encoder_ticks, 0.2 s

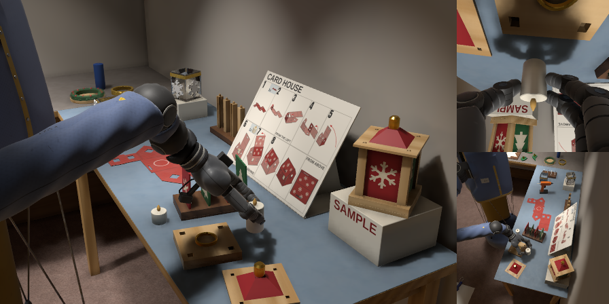R joints 74 34 -78 116 -61 -34 26, 789 53 90, 51 42 -75, -64 77 0, 33, tips 0 -28 176, 15 27 178, -15 28 178. Torso joints 610. Base. Camera 1140 -864 644, -37 84 -39, 92 40 -1
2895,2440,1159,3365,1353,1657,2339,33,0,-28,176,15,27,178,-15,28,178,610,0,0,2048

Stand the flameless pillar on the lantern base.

2891,2498,1161,3436,1356,1681,2336,18,0,-19,174,15,21,176,-15,21,176,609,0,0,2048
